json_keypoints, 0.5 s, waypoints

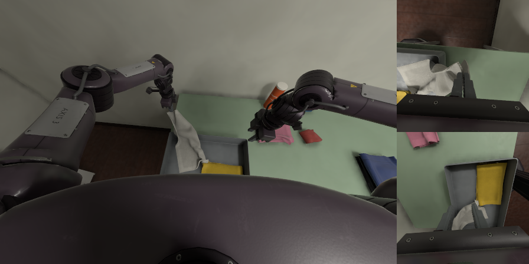R 377 -229 336, 10 13 -99, -99 12 -9, 36. L 607 161 214, -3 0 -100, 99 -12 -3, 2. Base. Head 0 62. Camera 121 -1 847, 47 0 -89, 0 -100 0
{"right": {"points": [364.9, -244.6, 454.8, 405.0, -232.3, 338.9, 349.5, -225.7, 334.0]}, "left": {"points": [609.9, 160.5, 333.9, 618.0, 159.6, 213.7, 595.8, 162.3, 214.3]}, "base": [0.0, 0.0, 0.000], "head": [0.001, 1.082]}

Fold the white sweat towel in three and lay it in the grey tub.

{"right": {"points": [365.1, -246.8, 453.4, 405.1, -231.3, 337.9, 349.6, -224.6, 333.2]}, "left": {"points": [605.0, 158.5, 342.6, 611.7, 156.8, 222.4, 591.9, 159.2, 222.9]}, "base": [0.1, 0.0, 0.000]}
